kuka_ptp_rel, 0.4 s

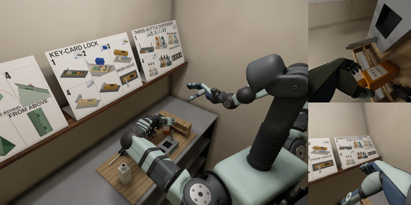R joints 153 33 65 137 58 38 64, 483 -51 412, 59 72 -37, 81 -53 26, 81, tips 13 -10 103, 18 89 104, 3 90 105, -11 90 102. L joints 101 22 52 75 -6 -26 -148, 625 -16 120, 68 -41 -61, 51 86 -1, 62, tips 13 -2 105, 18 -77 105, 3 -76 105, -10 -77 102. Torso joints 747. Base. Camera -116 443 866, 74 -37 -56, -45 -89 -1

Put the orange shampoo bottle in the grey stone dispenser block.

R: PTP_REL {A1 0.15, A2 -0.09, A3 0.04, A4 0.14, A5 0.16, A6 -0.04, A7 0.29}
L: PTP_REL {A1 -4.45, A2 -3.05, A3 -0.47, A4 -6.08, A5 -2.11, A6 -1.16, A7 -0.62}
L: GRIP(49.0)
L: SET_thumb({thumb_x 0.0, thumb_y -7.0, thumb_z 0.0})
L: SET_index({index_x 0.0, index_y 8.0, index_z -0.4})
L: SET_middle({middle_x 0.0, middle_y 7.2, middle_z 0.0})
L: SET_ring({ring_x 0.1, ring_y 6.5, ring_z 0.0})
